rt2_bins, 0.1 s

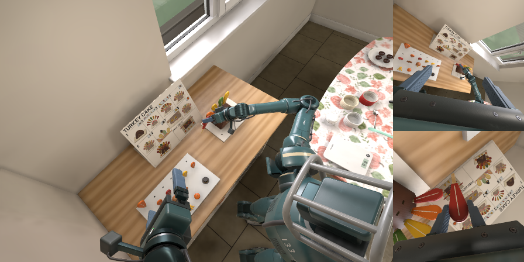R 378 -508 175, 78 -16 -61, 55 64 53, 38. L 449 -24 651, 22 -74 -63, -51 -64 57, 110. Base. Camera 338 65 1114, 9 -47 -88, -100 -4 -8

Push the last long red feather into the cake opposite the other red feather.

0 112 112 129 135 120 127 181 128 128 128 128 128 128 0 128 128 128
